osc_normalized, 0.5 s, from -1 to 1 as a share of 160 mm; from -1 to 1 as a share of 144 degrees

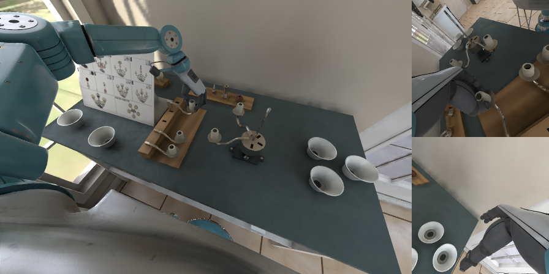R 539 -401 309, 0 0 -100, 100 0 0, 96, tips 15 -12 123, 21 106 124, 4 106 125. L 545 221 124, -1 19 -98, -2 98 19, 18, tips 15 -29 124, 21 -63 125, 4 -62 125. Base. Head 20 56. Camera 170 25 507, 53 20 -83, 35 -94 0

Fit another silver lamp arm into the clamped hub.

[0.000, 0.000, 0.000, 0.000, 0.000, 0.000, -1.00, 0.000, 0.000, 0.000, 0.000, 0.000, 0.000, 0.000, 0.000, 0.000, 0.057, -0.533, 0.402, -0.009, -0.004, 0.093, 0.94, 0.000, -0.025, -0.006, -0.004, 0.013, -0.004, -0.002, 0.012, -0.003, 0.000, 0.000, 0.000, 0.000, 0.000]
